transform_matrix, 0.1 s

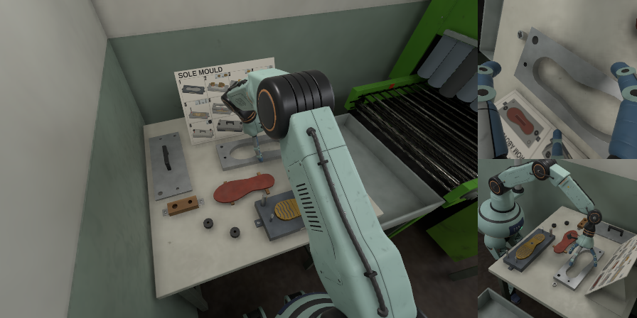R 602 -112 913, -1 -47 -88, 4 88 -47, 142, tips 0 -94 139, 80 46 140, -80 46 140. Base. Head -19 50. Camera 46 185 1526, 61 -21 -76, -32 -95 0
matrix: -0.999 0.038 -0.005 0.602 0.036 0.883 -0.469 -0.112 -0.013 -0.469 -0.883 0.913; gripper: 0.142; thumb: 0.000 -0.094 0.139; index: 0.080 0.046 0.140; middle: -0.080 0.046 0.140
base: 0.000 0.000 0.000
head: -0.325 0.869

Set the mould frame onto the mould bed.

matrix: -0.999 0.042 -0.007 0.602 0.041 0.882 -0.469 -0.114 -0.013 -0.469 -0.883 0.910; thumb: 0.000 -0.095 0.139; index: 0.082 0.047 0.138; middle: -0.082 0.048 0.138
